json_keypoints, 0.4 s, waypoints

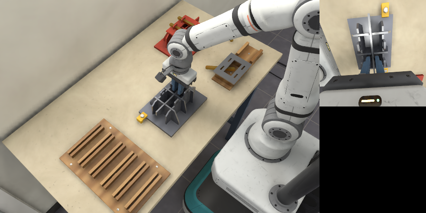R 410 88 95, 0 0 -100, 100 -1 0, 15. Camera 71 586 928, 35 -41 -85, -76 -64 0
{"arm": {"points": [409.2, 87.9, 215.4, 392.3, 87.9, 95.4, 426.9, 87.4, 95.5]}}

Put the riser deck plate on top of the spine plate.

{"arm": {"points": [392.1, 31.9, 256.0, 353.6, 32.3, 136.0, 430.5, 31.2, 136.1]}}
